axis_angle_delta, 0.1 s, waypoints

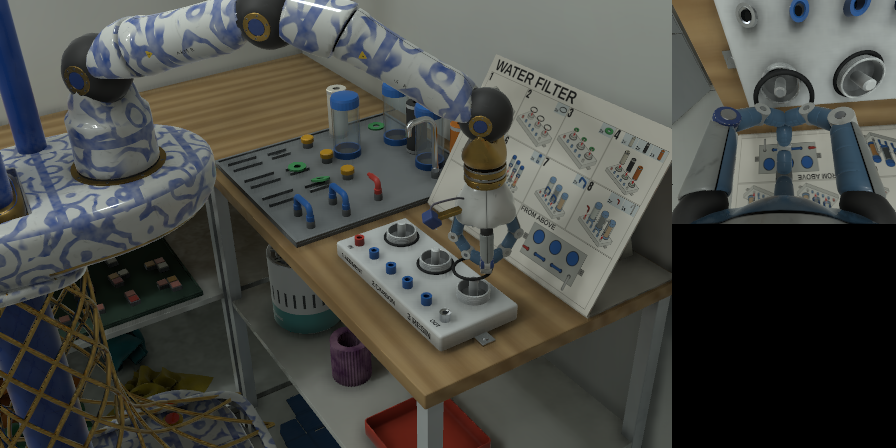R 490 -456 77, 5 1 -100, 54 84 4, 2, tips 0 -6 133, 6 4 133, -11 7 133. Base. Camera -135 -1278 782, 36 77 -52, 89 -45 -6

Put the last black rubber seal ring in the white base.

position: 0.1 -0.4 -0.3; rotation: -0.88 -0.47 -0.11 0.5; gripper: 0.0; thumb: 0.0 0.3 -0.2; index: -0.5 -0.3 -0.4; middle: 0.4 -0.2 -0.3
base: 0.0 0.0 0.0
